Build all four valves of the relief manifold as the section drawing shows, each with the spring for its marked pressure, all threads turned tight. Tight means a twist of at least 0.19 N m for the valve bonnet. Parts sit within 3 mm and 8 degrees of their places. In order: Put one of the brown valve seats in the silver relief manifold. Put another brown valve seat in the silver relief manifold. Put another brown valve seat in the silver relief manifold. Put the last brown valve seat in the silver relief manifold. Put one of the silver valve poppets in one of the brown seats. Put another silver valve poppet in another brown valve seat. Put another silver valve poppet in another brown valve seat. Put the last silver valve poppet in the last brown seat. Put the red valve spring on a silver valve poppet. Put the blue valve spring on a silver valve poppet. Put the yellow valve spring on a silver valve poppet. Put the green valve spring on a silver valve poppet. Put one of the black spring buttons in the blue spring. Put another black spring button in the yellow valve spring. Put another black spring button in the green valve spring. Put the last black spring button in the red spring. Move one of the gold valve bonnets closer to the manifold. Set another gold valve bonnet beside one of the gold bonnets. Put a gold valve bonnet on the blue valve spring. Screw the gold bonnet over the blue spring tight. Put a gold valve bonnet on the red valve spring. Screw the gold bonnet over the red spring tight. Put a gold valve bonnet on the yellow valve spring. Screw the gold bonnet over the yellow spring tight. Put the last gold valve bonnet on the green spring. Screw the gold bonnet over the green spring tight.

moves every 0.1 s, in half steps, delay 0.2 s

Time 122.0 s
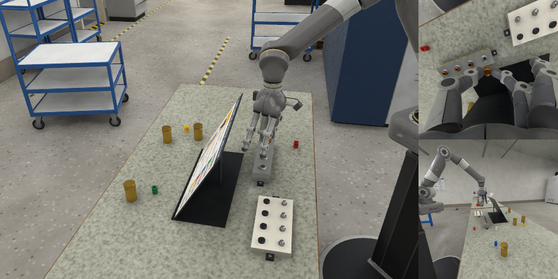C533 R546669517500600500441500419015t500479675i530595676m500517678r470608671e627543519

R498554515501522503500
R499534509501514503500
R500522504
R498512503
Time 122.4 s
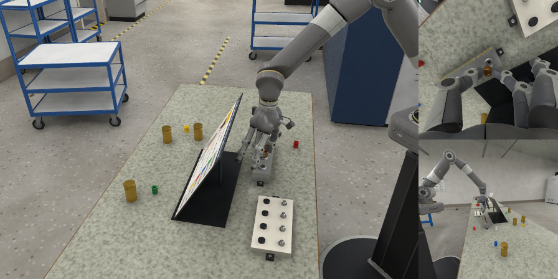C533 R545685522500600500425500433015t500479675i530595676m500517678r470608671e618550521

R499508502
hold
hold
hold
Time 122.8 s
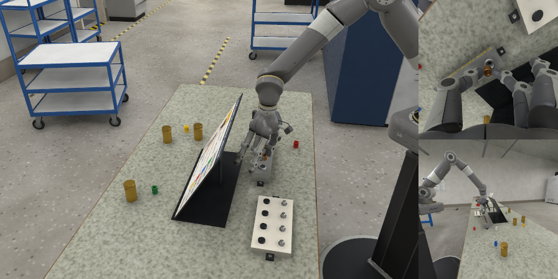C533 R545689523500600500424500435015t500479675i530595676m500517678r470608671e616551521

R498506499
R495514497499500502500
R493522496
R495522497497500501500
R497518498
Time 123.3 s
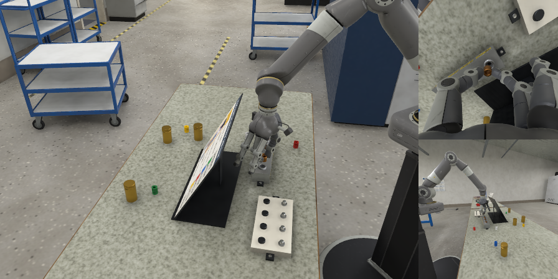C533 R544690523499600500424500435015t500479675i530595676m500517678r470608671e615552521

R499514502
R500512500
R500510500
R500510500
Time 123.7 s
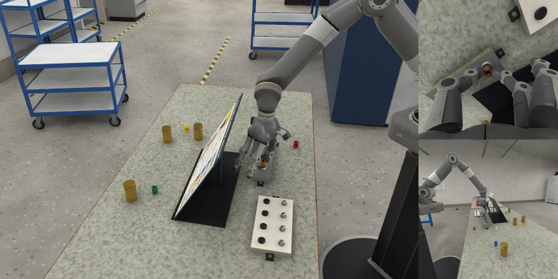C533 R543695522499600498424498435015t500479675i530595676m500517678r470608671e613555522

R500508500
hold
hold
hold
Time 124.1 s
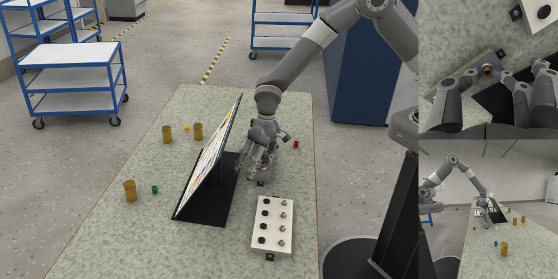C533 R543697522499600498424498435015t500479675i530595676m500517678r470608671e611556522

R502500501t500504499m500494498
Rt500499500m500499500
R500500500t500498500m500501500
Rt500497500m500503500
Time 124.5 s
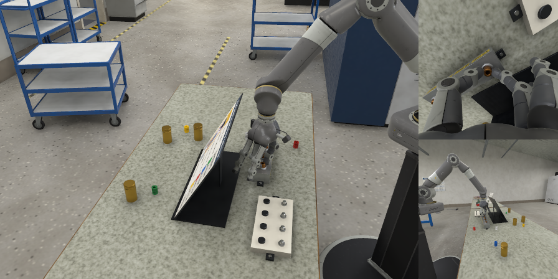C533 R543697522499600498424498435015t500479675i530595676m500517678r470608671e611556522

Rt500496500m500504500
Rt500495500i500508496m500507500r500505497
Rt500497500i500517491r500511492
Ri500518489
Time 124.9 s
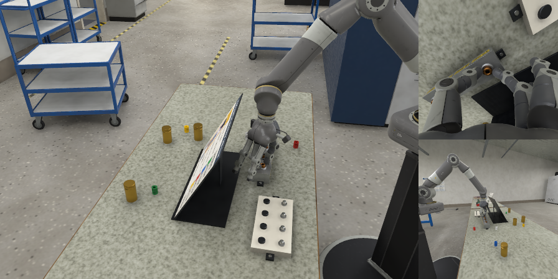C533 R543697522499600498424498435022t500475676i530595676m500520678r470608671e611556522

Rt500499500i500515490r500506495
Ri500511492r500505495
R500492500i500511491r500507494
R500482500i500508493r500508493
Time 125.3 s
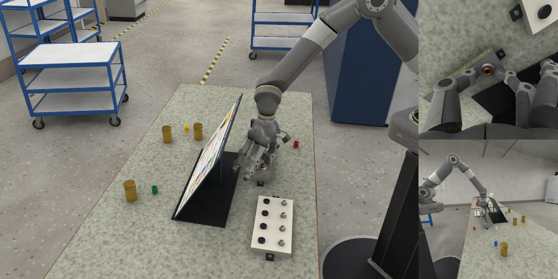C533 R543697522499600498424498435029t500473676i530614665m500525678r470616664e611556522

R502470497
R504462489500502500500i500503497
R507458469500506500500i500503497
R514458445501512498500i500503497
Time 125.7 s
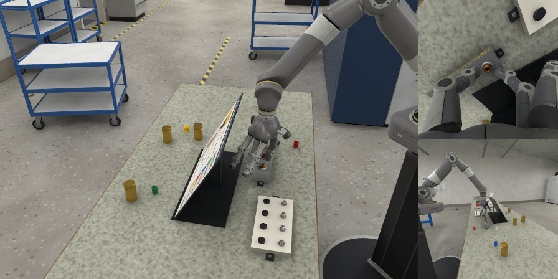C533 R543693522499600498424498435030t500472676i530620662m500525678r470624658e613554522

R518464427501516498500i500503497
R523474414501518498500i500507494
R529488408501520498500i500507494
R530502406501520498500
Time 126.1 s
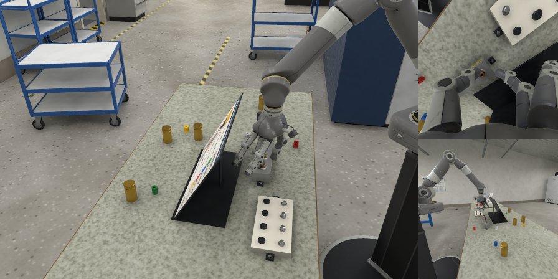C533 R547684509499600499418499443030t500472676i530617663m500525678r470624657e619548515

R527516411500516500500
R523530421500514500500
R520536438501510498500
R516534456498506499500
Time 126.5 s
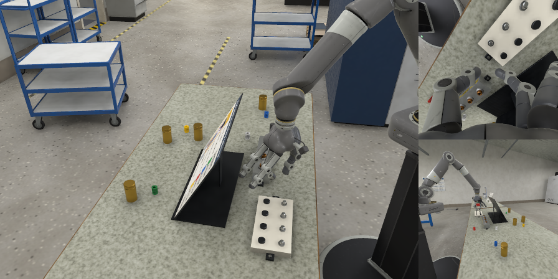C533 R552685491499600500411499454030t500472676i530624657m500525678r470624657e622546505

R509528473
R504520489500502500500
R501514494
R500510496
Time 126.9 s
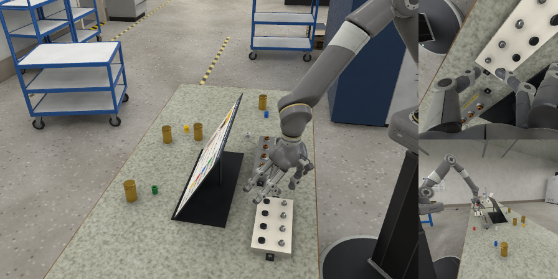C533 R556693480500600500409500459030t500472676i530625657m500525678r470624657e620549499

hold
hold
hold
R500508500
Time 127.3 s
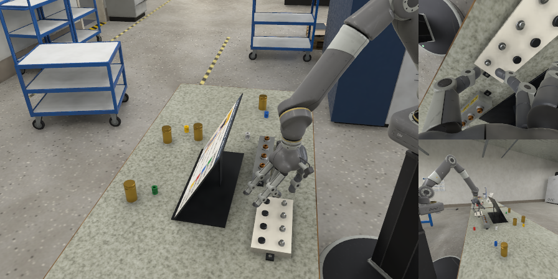C533 R556694480500600500408500460030t500472676i530625657m500525678r470624657e618551497

R501516498
R501524498
R501530498
R500528500
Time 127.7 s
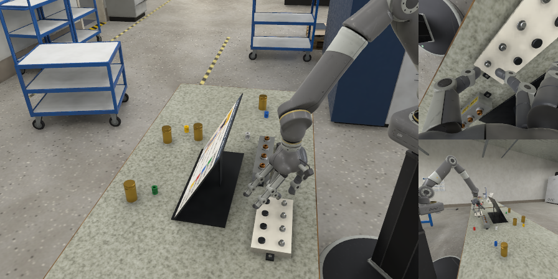C533 R556697480500600500408500460030t500472676i530625657m500525678r470624657e617551497

R500524500
R502518501
R500512500
R500508500
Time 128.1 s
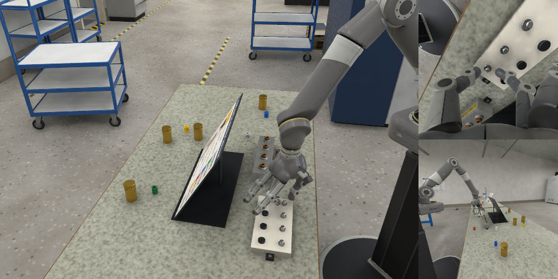C533 R557703479500600500408500460030t500472676i530625657m500525678r470624657e614555496

R500506500
hold
hold
R502500501t500504500m500495499
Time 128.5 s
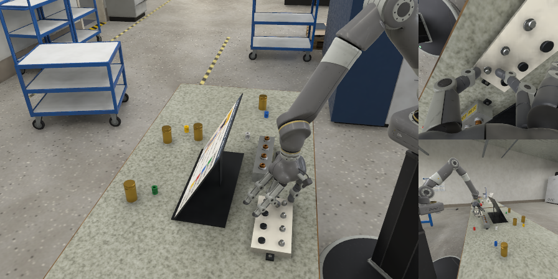C533 R556704479500600500408500460030t500472676i530625657m500525678r470624657e613556496

Rm500494499
Rt500504500m500494500
Rt500504500m500496500
Rt500504500m500496500
Rt500504500m500495500
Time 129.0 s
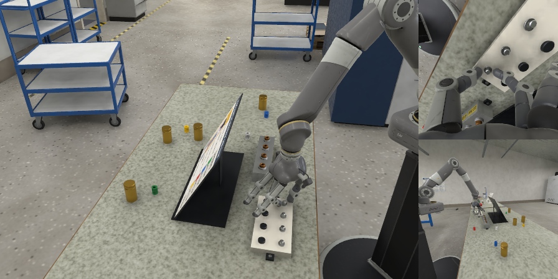C533 R557705479500600500408500460020t500476676i530625657m500520678r470624657e613556496

Rt500504500m500495500
Rt500504500m500495500
Rt500504500m500495500
Rt500504500m500499500
Rt500501499m500497498r500499501
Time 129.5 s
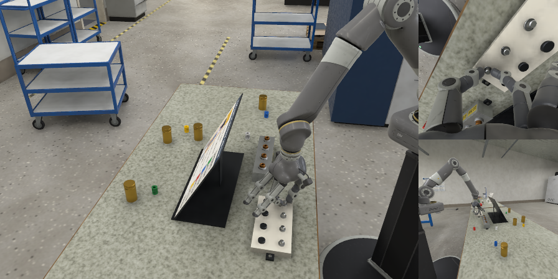C533 R557704479500600500408500460012t500480676i530625657m500515678r470624657e613556496

Rt500504498i500497502m500492496r500495504
Rt500506497i500493506m500487494r500493506
Ri500492507m500489496r500492506
R500498500i500492506r500492506
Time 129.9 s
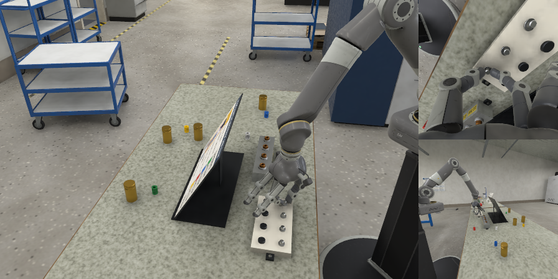C533 R557705479500600500408500460008t500482675i530623659m500513677r470622659e613556496

R500490500t500506498i500492506r500492506
R500480500i500492506r500492505
R502474501i500492505r500492505
R500474504i500492505r500492505
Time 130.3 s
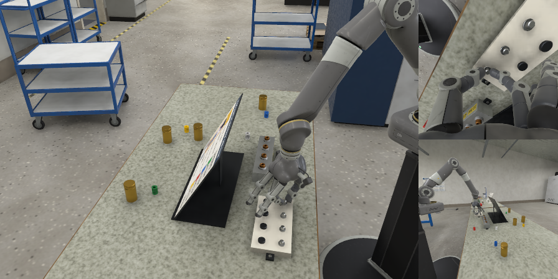C533 R556704479500600500408500460007t500482675i530614666m500513677r470614665e613555496

R498478522i500496503r500492505
R498482543i500495503r500492504
R498480566i500496502r500491504
R499478585i500501499r500493504
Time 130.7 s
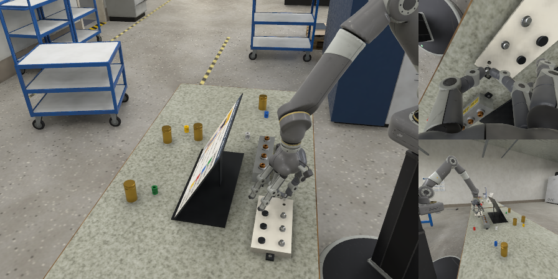C533 R557698481500600500408500460007t500482675i530606671m500513677r470604671e616552498

R499478597
R498478601
R497478603
R497478600500498500500
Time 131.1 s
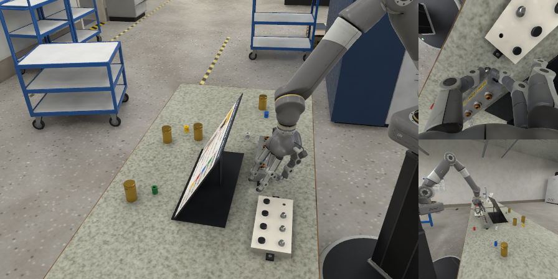C533 R556693502500600500408500460007t500482675i530602674m500512677r470596676e619549507

R497482591
R498484587
R497486591
R498486598501500498500
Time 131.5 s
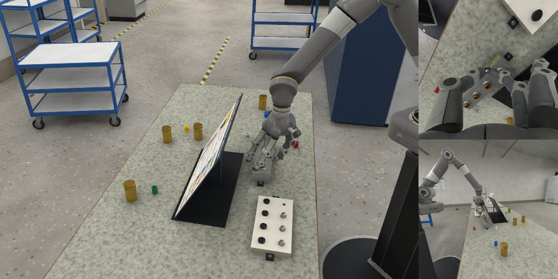C533 R555689523500600500409499459007t500482675i530603674m500512677r470595677e622547518

R497488603
R496488605
R498490601
R498490594
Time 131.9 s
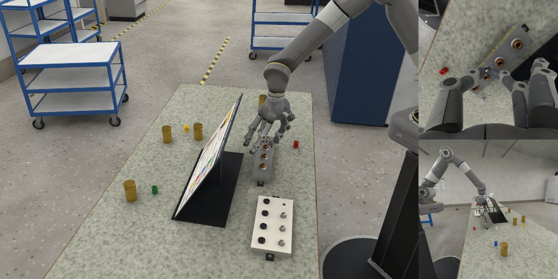C533 R554686545500600500409500459007t500482675i530603674m500512677r470595677e622547527

R496492577
R498496559
R500498539502500501500
R500500523
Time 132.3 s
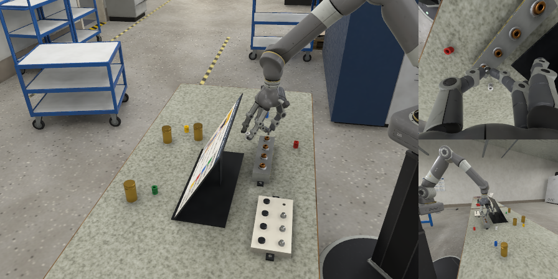C533 R553684565500600500409500459007t500482675i530603673m500512677r470595677e622550536

R499500513
R499500506
hold
R500500500
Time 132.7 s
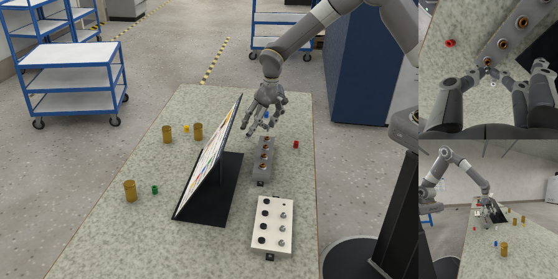C533 R553684570500600500409500459007t500482675i530603673m500512677r470595677e622551538

R500500500
hold
R500502500
R501508498
R501514498499500502500
R501520498
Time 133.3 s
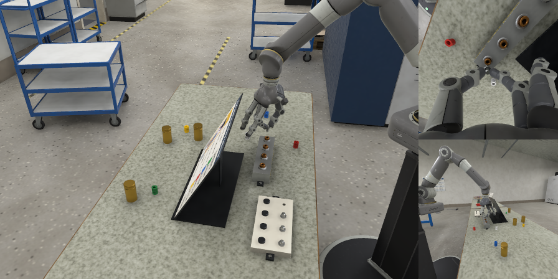C533 R553685570500600500409500459007t500482675i530603673m500512677r470595677e622551539

R501522498
R499518497
R499514497
R500512500
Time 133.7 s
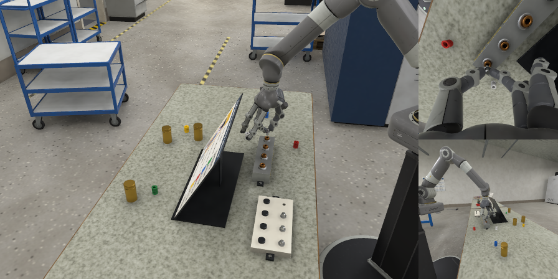C533 R553689569499600500409499459007t500482675i530603673m500512677r470595677e620552540

R502512501
R500512500
R500512500
R500512500
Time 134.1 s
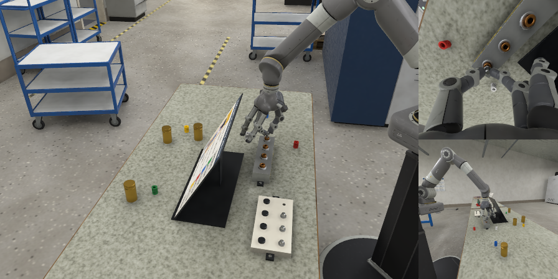C533 R553691569499600500409499459007t500482675i530603673m500512677r470595677e619554540

R500512500
hold
hold
hold
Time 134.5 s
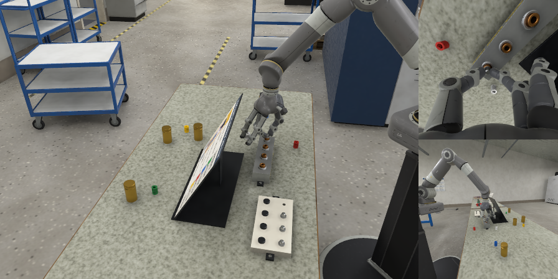C533 R553695569499600500409499459007t500482675i530603673m500512677r470595677e618555541

Rt500505498i500504498m500493497
Rt500502499i500502499m500498499
Rt500499500i500500499m500501500
Rt500498500i500498501m500502500
Rt500496500m500503500
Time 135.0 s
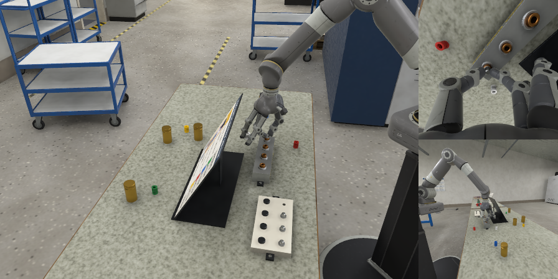C533 R553694569499600500409499459008t500482675i530605672m500513678r470595677e618555541

Rt500495500m500504500
Rt500491500i500510494m500510500r500514492
Rt500494500i500514490r500517491
Ri500512492m500507500r500519489
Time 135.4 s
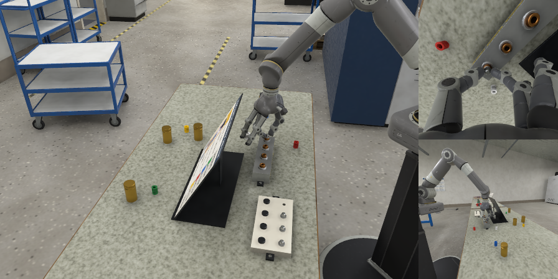C533 R553694569499600500409499459014t500479675i530603673m500516678r470595677e618555541

Ri500510492r500515489
Ri500510492r500508493
R500488500r500505496
R501476498r500505496
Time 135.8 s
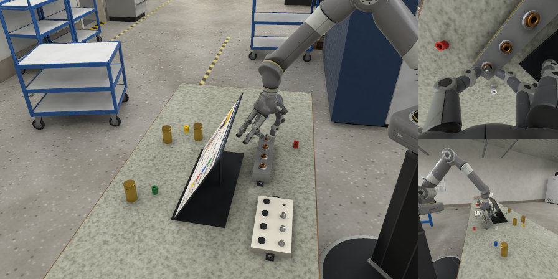C533 R553694569499600500409499459029t500473675i530616664m500525678r470615665e618555541

R501472494i500502498
R501478482r500505496
R501488459498506499500r500505496
R500494437498516499500i500503497r500505495e506486474
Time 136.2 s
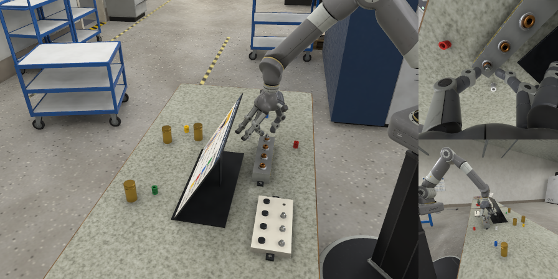C533 R553690569499600500409499459029t500473675i530624658m500525678r470619662e620553540

R500498417500524500500r500503497
R503500404500532500500r500503497
R500500405500536500500r500505496
R502502410500536500500
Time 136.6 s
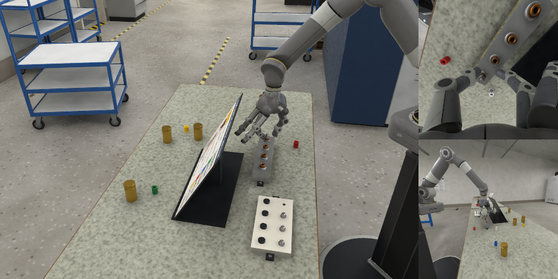C533 R554689556499600499405499469029t500473675i530622659m500525678r470621660e621550533

R500502417500534500500r500503497
R502502422499536497500
R502502422499536497500
R501502424500536500500
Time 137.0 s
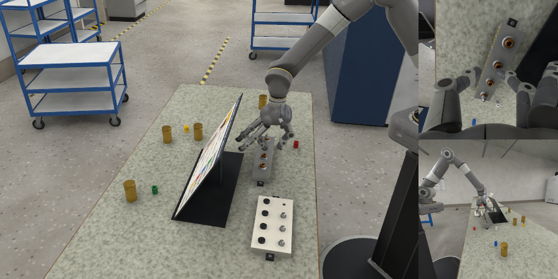C533 R554689536499600500400499496029t500473675i530622659m500525678r470625657e621548521

R501502424500536500500
R500504426500536500500
R497504426500534500500
R498504425500534500500
